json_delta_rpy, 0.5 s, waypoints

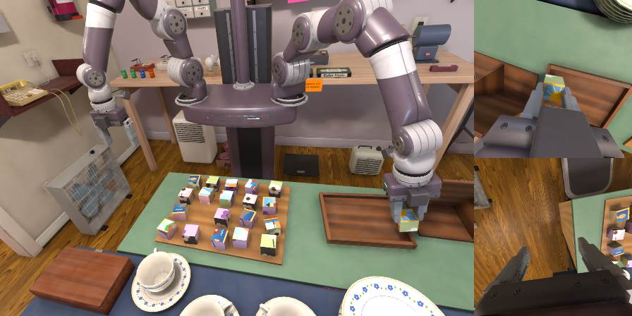R 310 -362 955, 0 0 -100, 0 100 0, 94. L 439 489 864, -1 22 -98, 6 -97 -22, 38. Base. Camera 894 202 1357, -78 -22 -59, -20 98 -9

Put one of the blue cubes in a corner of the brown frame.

{"right": {"position": {"x": 0.0, "y": -0.4, "z": -0.2}}, "left": {"position": {"x": 0.5, "y": 1.8, "z": -1.3}, "rotation": {"roll": 0.5, "pitch": 0.1, "yaw": 0.2}, "grip": 0.29}, "base": {"forward": -0.3, "left": 0.2, "turn_left": 0.0}}
